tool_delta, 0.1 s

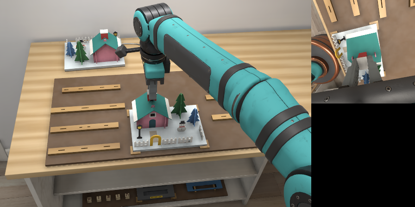R 12 692 690, 0 100 -6, -12 6 99, 20. Camera 841, 2 73 68, 100 -3 0

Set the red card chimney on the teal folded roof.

R500501503500500500497
